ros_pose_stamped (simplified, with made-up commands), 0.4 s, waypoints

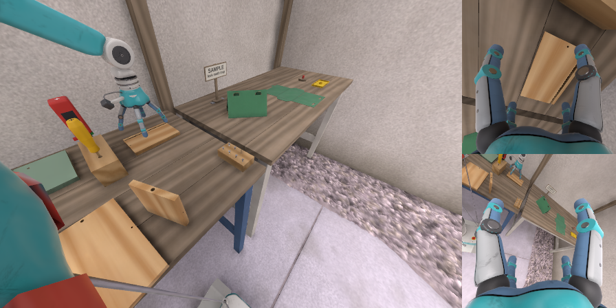R 397 -327 1435, 27 85 -46, 94 -34 -6, 126, tips 0 -73 123, 72 0 123, 0 72 123, -72 0 123. L 361 584 951, -3 1 -100, -86 50 3, 126, tips 0 73 123, 73 0 123, 0 -72 123, -73 0 123. Base. Head 35 42. Camera 144 48 1243, 61 43 -67, 57 -82 0
right_pose: {position: {x: 0.3973, y: -0.3267, z: 1.4349}, orientation: {x: -0.707, y: -0.477, z: -0.410, w: 0.322}}
right_gripper: {position: 0.1261}
right_thumb: {thumb_x: 0.0000, thumb_y: -0.0726, thumb_z: 0.1232}
right_index: {index_x: 0.0724, index_y: 0.0000, index_z: 0.1233}
right_middle: {middle_x: 0.0000, middle_y: 0.0724, middle_z: 0.1233}
right_ring: {ring_x: -0.0724, ring_y: 0.0000, ring_z: 0.1233}
left_pose: {position: {x: 0.3614, y: 0.5837, z: 0.9510}, orientation: {x: 0.499, y: -0.867, z: -0.012, w: 0.008}}
left_gripper: {position: 0.1261}
left_thumb: {thumb_x: 0.0000, thumb_y: 0.0730, thumb_z: 0.1234}
left_index: {index_x: 0.0726, index_y: 0.0000, index_z: 0.1232}
left_middle: {middle_x: 0.0000, middle_y: -0.0721, middle_z: 0.1233}
left_ring: {ring_x: -0.0731, ring_y: 0.0000, ring_z: 0.1228}
base: {forward: 0.0000, left: 0.0000, turn_left: 0.000}
head: {pan: 0.612, tilt: 0.737}

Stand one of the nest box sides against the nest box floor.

right_pose: {position: {x: 0.3975, y: -0.3267, z: 1.4348}, orientation: {x: -0.707, y: -0.477, z: -0.410, w: 0.322}}
right_thumb: {thumb_x: 0.0000, thumb_y: -0.0725, thumb_z: 0.1232}
right_ring: {ring_x: -0.0723, ring_y: 0.0000, ring_z: 0.1233}
left_pose: {position: {x: 0.3097, y: 0.6344, z: 0.9191}, orientation: {x: 0.666, y: -0.746, z: -0.002, w: -0.003}}
left_thumb: {thumb_x: 0.0000, thumb_y: 0.0733, thumb_z: 0.1225}
left_index: {index_x: 0.0723, index_y: 0.0000, index_z: 0.1233}
left_middle: {middle_x: 0.0000, middle_y: -0.0724, middle_z: 0.1232}
left_ring: {ring_x: -0.0731, ring_y: 0.0000, ring_z: 0.1230}
head: {pan: 0.610, tilt: 0.737}
